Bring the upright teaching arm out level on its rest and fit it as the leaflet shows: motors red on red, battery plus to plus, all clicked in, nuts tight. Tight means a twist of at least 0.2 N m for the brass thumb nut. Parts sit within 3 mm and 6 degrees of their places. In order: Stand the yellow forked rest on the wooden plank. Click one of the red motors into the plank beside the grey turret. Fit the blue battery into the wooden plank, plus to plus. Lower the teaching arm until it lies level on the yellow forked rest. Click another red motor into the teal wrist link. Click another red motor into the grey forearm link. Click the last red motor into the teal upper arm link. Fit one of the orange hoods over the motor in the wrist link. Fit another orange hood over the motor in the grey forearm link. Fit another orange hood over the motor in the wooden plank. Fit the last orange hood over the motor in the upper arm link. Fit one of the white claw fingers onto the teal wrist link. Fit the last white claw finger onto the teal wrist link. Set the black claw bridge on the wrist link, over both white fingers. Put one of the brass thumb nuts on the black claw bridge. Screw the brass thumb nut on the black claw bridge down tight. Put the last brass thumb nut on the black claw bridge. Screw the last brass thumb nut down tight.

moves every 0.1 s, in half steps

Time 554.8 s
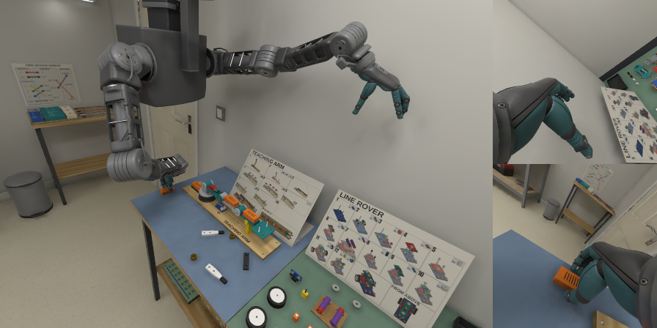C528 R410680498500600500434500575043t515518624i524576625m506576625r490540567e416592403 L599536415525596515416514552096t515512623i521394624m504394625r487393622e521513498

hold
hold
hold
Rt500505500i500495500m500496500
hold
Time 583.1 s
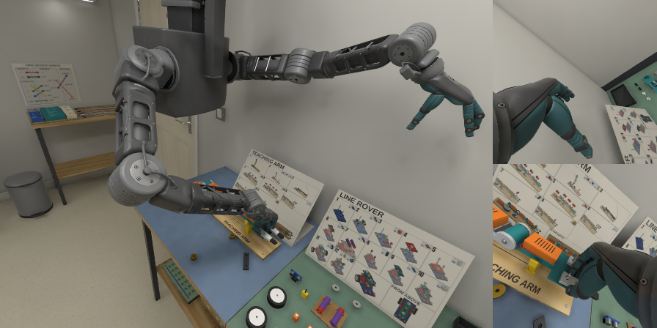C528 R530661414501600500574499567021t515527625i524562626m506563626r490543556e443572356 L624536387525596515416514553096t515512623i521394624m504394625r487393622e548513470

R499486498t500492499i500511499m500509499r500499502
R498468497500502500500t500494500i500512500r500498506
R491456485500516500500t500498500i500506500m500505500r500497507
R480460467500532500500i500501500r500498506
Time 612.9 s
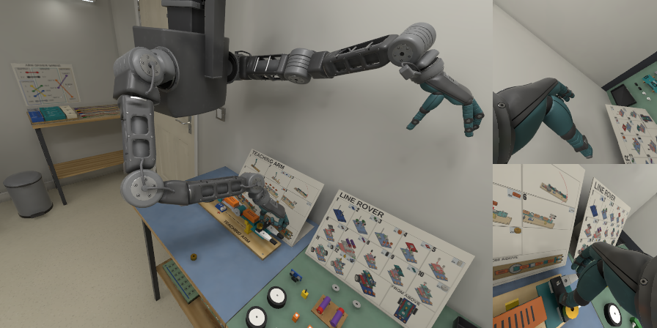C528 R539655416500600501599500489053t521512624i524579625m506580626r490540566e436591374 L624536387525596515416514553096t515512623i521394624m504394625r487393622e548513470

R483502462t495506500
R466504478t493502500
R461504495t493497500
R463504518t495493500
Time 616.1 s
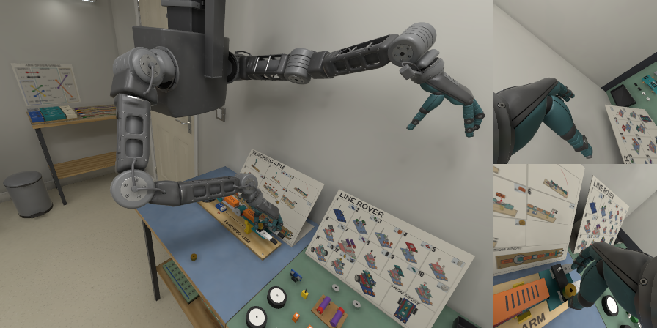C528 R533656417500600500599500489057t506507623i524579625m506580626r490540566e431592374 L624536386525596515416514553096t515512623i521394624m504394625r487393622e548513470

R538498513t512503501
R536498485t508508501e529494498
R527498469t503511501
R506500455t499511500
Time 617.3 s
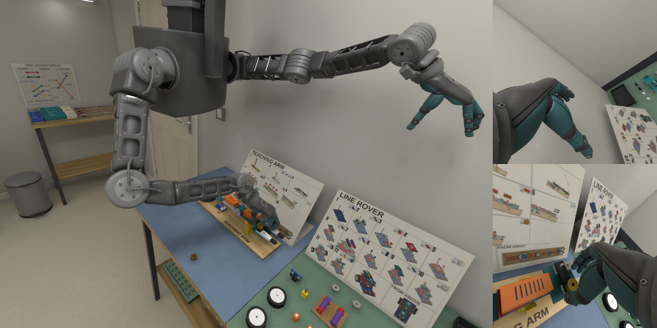C528 R529656416500600501599500489050t514515624i524579625m506580626r490540566e427591372 L624536387525596515416514553096t515512623i521394624m504394625r487393622e548513470

hold
R518502514
R534502524
R546500523
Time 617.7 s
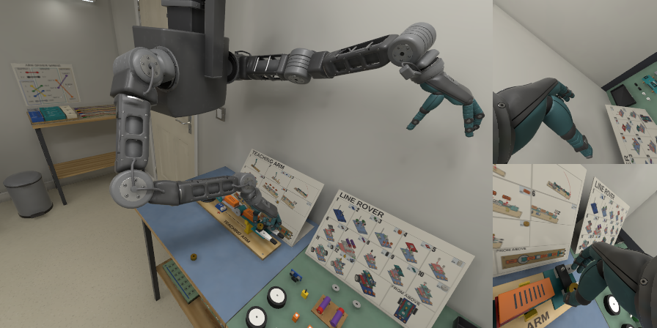C528 R533656418500600501599500489053t515512625i524579625m506580626r490540566e431592374 L624536387525596515416514553096t515512623i521394624m504394625r487393622e548513470

R544500501e540500509
R534500479t500503500e529492495
R522500463
R501500459
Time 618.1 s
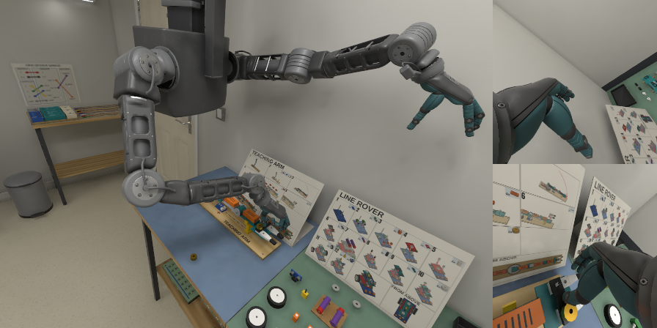C528 R540656416500600500599500489050t516515625i524579625m506580626r490540566e436591375 L624536387525596515416514553096t515512623i521394624m504394625r487393622e548513470

R481500462
R466502478
R459502499t499498500
R464502523t500496500
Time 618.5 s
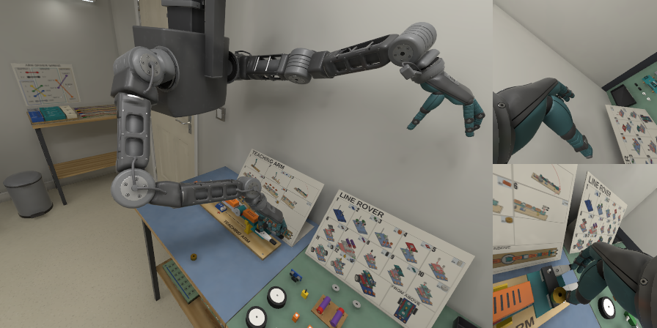C528 R535656411500600500599500489047t513518624i524579625m506580626r490540566e431589371 L624536386525596515416514553096t515512623i521394624m504394625r487393622e548513470

R475500537
R497500545t503495500
R519498541500500500500
R537498525t503501500
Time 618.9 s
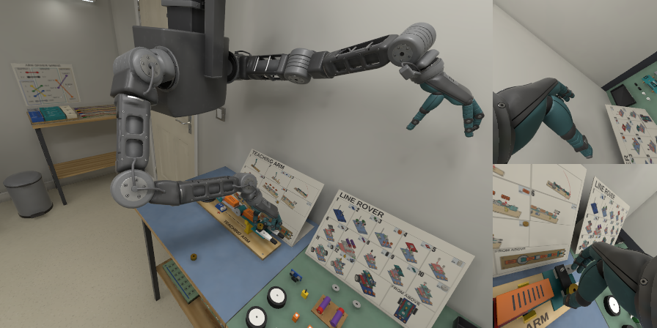C528 R533656418500600501599500489055t515510624i524579625m506580626r490540566e431592374 L624536387525596515416514553096t515512623i521394624m504394625r487393622e548513470

R544498504t502503500
R537500479t501504500
R525500463t499503500
R503500455t498503500e496484472
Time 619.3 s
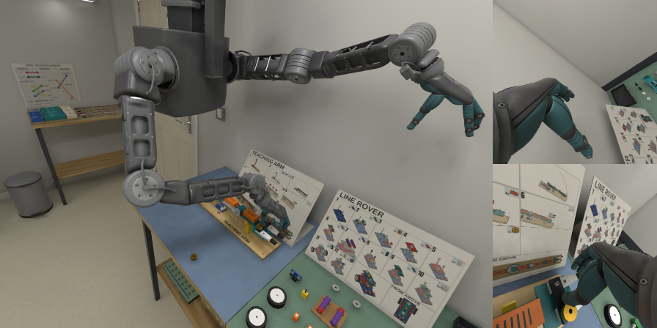C528 R540656417500600500599500489052t518513624i524579625m506580626r490540566e436592375 L624536387525596515416514553096t515512623i521394624m504394625r487393622e548513470

R482500453
R460500471t499500500
R449500496t499499500
R456500524
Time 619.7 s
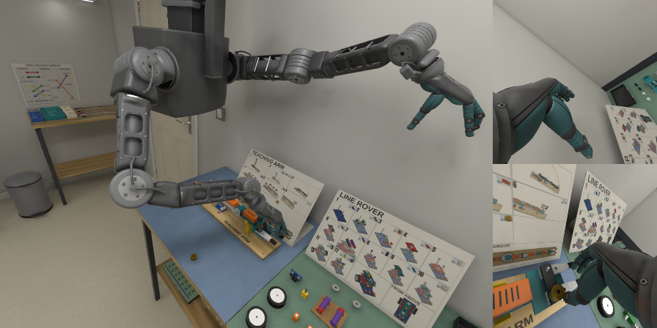C528 R533656410500600500599500489050t516515624i524579625m506580626r490540566e430589370 L624536387525596515416514553096t515512623i521394624m504394625r487393622e548513470

R471498540
R487498535
R495500516
hold
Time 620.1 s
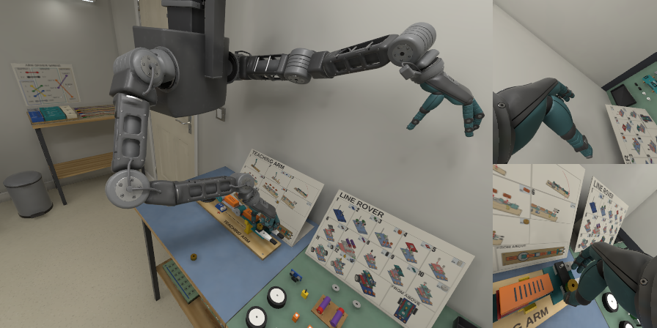C528 R529656416500600500599500489050t515514624i524579625m506580626r490540566e428591372 L624536387525596515416514553096t515512623i521394624m504394625r487393622e548513470

hold
R497500500500498500500t500505500i500495500m500494500
R494498499500494500500
R493494498500476500500t500505500i500495500m500494500
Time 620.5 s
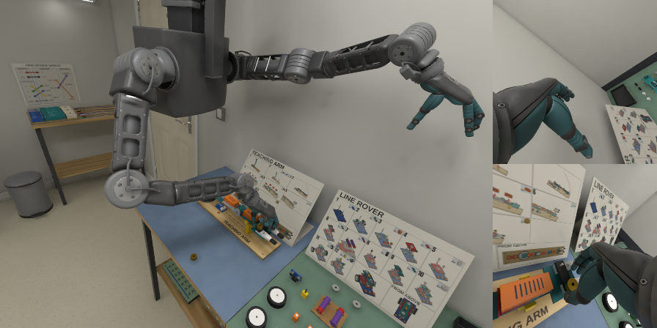C528 R529656416500600500600500490045t515517624i524577625m506577626r490540566e427590372 L624536387525596515416514553096t515512623i521394624m504394625r487393622e548513470

R494488499500454500500t500504500i500495500m500495500
R494486499500430500500t500504500i500495500e527442434
R493486501500416500500t500504500i500497500e545426427
R494488499500414500500t500504499m500497499
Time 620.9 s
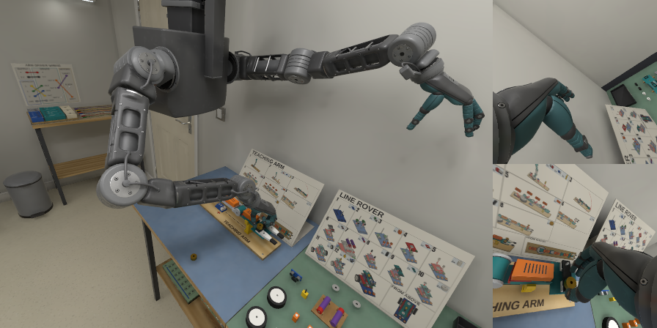C528 R527653416500600499594500535033t515522624i524570625m506571626r490540566e432580360 L624536387525596515416514553096t515512623i521394624m504394625r487393622e548513470

R497492500503418500500t500501500i500499500m500498500
R499498498503424500500i500500501m500500499
R499500498503426500500i500500501m500501500
R498500501503422500500i500501500
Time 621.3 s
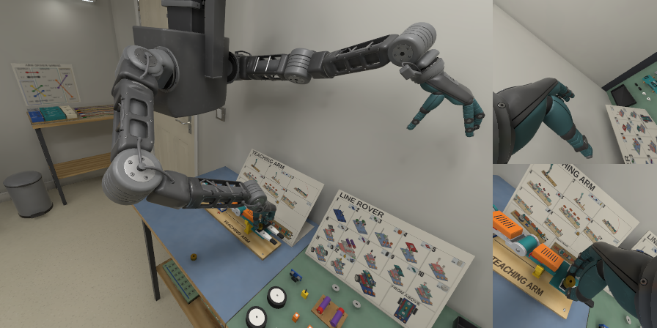C528 R527653415500600499567500575031t515523624i524570626m506569625r490540566e444568353 L624536387525596515416514553096t515512623i521394624m504394625r487393622e548513470

R501498502503418500500i500500499
R501498502501412502500
R501498502500400500500e577502537
R500500503500388500500
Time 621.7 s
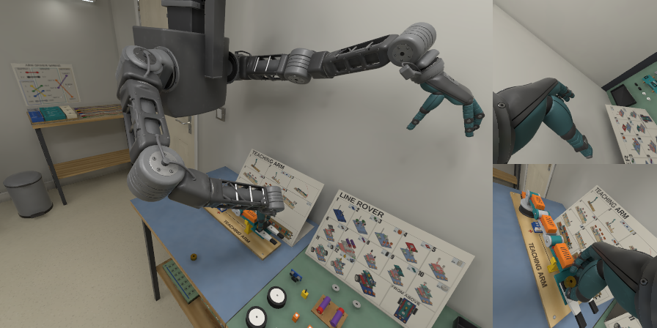C528 R527653416500600500513500599032t515523624i524570625m506570625r490540566e456567357 L624536387525596515416514553096t515512623i521394624m504394625r487393622e548513470

R501500502502382499500
R498500501501380502500e594490566
R498500501498380501500
R500498500497380500500
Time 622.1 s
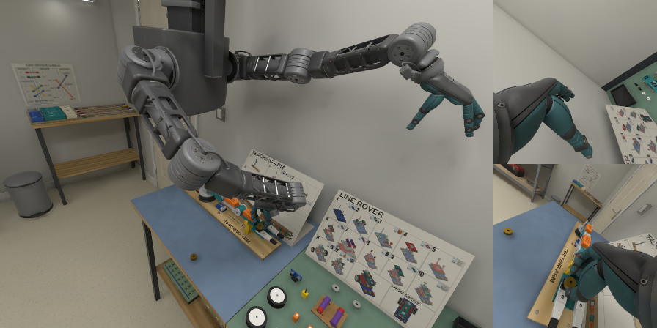C528 R527652416501600501428500569032t515523624i524570625m506570625r490540566e474566370 L624536387525596515416514553096t515512623i521394624m504394625r487393622e548513470

R499502498497382500500e567482564
R499504498498388501500
R500508497498402501500
R499514498497422500500
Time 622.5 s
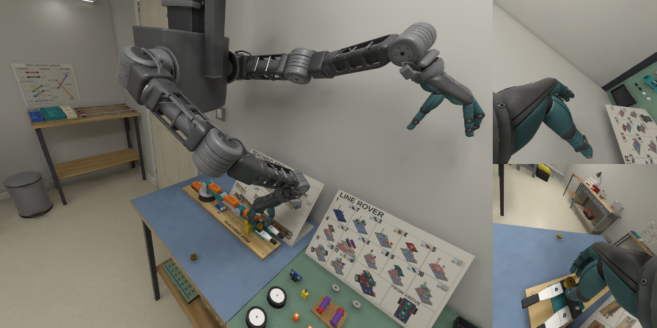C528 R527653416500600501400500499032t515523624i524570625m506570625r490540566e485563381 L624536387525596515416514553096t515512623i521394624m504394625r487393622e548513470

R500516497497452500500
R500514500500476500500
R500508500500492500500e506496505
hold
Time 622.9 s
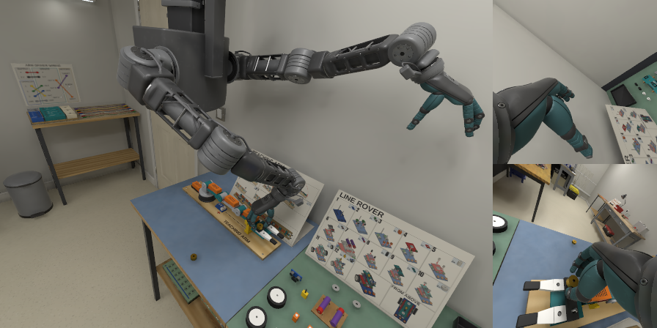C528 R526656416500600501403500475032t515523624i524570625m506570625r490540566e487563384 L624536387525596515416514553096t515512623i521394624m504394625r487393622e548513470

hold
hold
hold
R498500501500498500500t500504500i500497500m500497500
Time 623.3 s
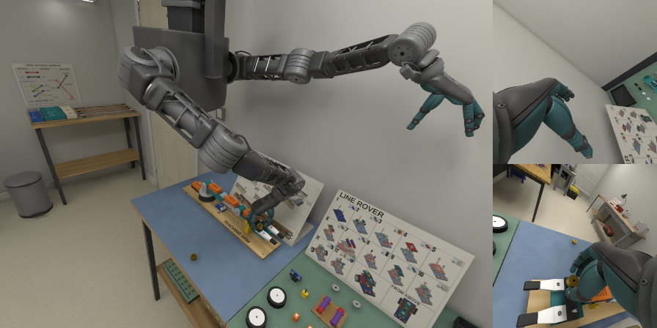C528 R527656416500600500403500476032t515523624i524570625m506570625r490540566e488562384 L624536387525596515416514553096t515512623i521394624m504394625r487393622e548513470

Rt500505500i500496500m500495500
R498500501499498498500t500505500i500496500
Rt500500499i500496500m500495500
R498500501500502500500t500499500i500496500m500495500
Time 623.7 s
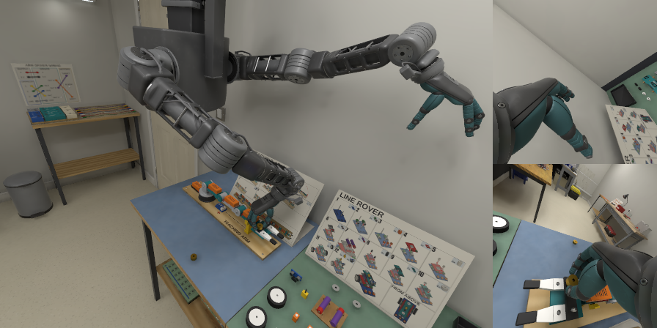C528 R526656416501600500403501474023t515526624i524565625m506564625r490540566e488562384 L624536387525596515416514553096t515512623i521394624m504394625r487393622e548513470

Ri500496500m500495500
R500500500500504500500i500496500m500495500
R500500500500510500500i500496500m500498500
R500500500500530500500i500495500m500501500
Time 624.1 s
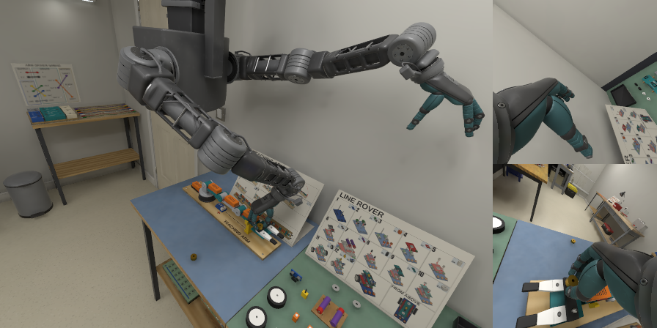C528 R526656416500600500402500480021t515525625i524560625m506560626r490540566e487562384 L624536387525596515416514553096t515512623i521394624m504394625r487393622e548513470

R502500499500552500500t500503500i500499500m500498500
R503500500500578500500t501511498i499498499m500494498r500500499
R501500502500600500500t501517496i499496498m499491496r500500497e465516461
R501502502500612500500i499494498m499490496
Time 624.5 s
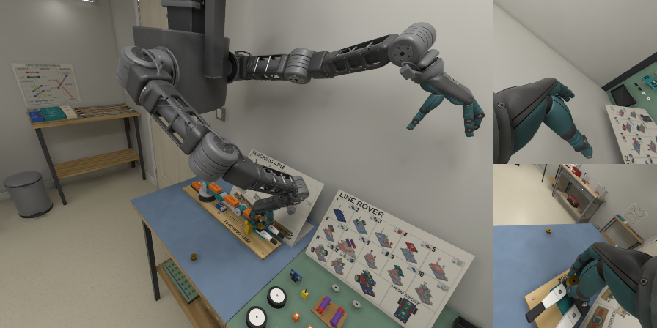C528 R526656416500600499408500539017t515528624i524559625m506560626r490540564e482566379 L624536387525596515416514553096t515512623i521394624m504394625r487393622e548513470

R502500499500614500500t502516496i499494498m499490496r500500497
R502500499500614500500t502517495i499493498m500489495r500500497e426514433
R502500499500614500500t502519494i498492497m500488494
R502500499500614500500r500500497
